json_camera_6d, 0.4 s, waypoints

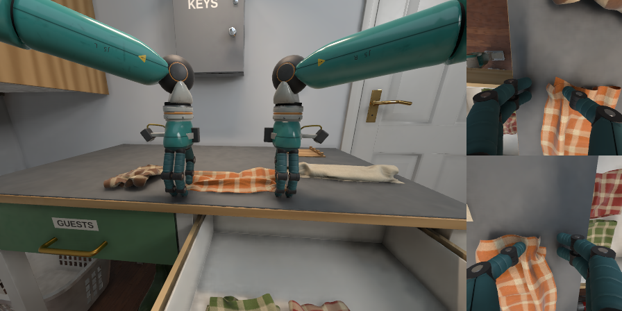R 112 70 386, -1 97 23, -10 23 -97, 45, tips 0 -36 144, 12 26 146, -12 26 146. L -116 68 388, -1 97 24, 9 -24 97, 45, tips 0 36 145, 12 -26 147, -12 -26 147. Base. Head 5 15. Camera 362, 0 -97 -26
{"right": {"position": [0.112, 0.070, 0.386], "rotation": [0.995, 0.031, -0.091, -0.095, 0.233, -0.968], "gripper": 0.045, "thumb": [0.000, -0.036, 0.144], "index": [0.012, 0.026, 0.146], "middle": [-0.012, 0.026, 0.146]}, "left": {"position": [-0.116, 0.068, 0.388], "rotation": [-0.996, -0.028, 0.087, 0.091, -0.241, 0.966], "gripper": 0.045, "thumb": [0.000, 0.036, 0.145], "index": [0.012, -0.026, 0.147], "middle": [-0.012, -0.026, 0.147]}, "base": [0.000, 0.000, 0.000], "head": [0.087, 0.260]}

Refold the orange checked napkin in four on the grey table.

{"right": {"position": [0.112, 0.027, 0.375], "rotation": [0.995, 0.032, -0.091, -0.095, 0.231, -0.968], "gripper": 0.038, "thumb": [0.000, -0.029, 0.145], "index": [0.012, 0.027, 0.146], "middle": [-0.012, 0.027, 0.146]}, "left": {"position": [-0.116, 0.026, 0.377], "rotation": [-0.996, -0.027, 0.087, 0.091, -0.237, 0.967], "gripper": 0.039, "thumb": [0.000, 0.029, 0.146], "index": [0.012, -0.027, 0.147], "middle": [-0.012, -0.027, 0.147]}, "base": [0.000, 0.000, 0.000], "head": [0.087, 0.261]}
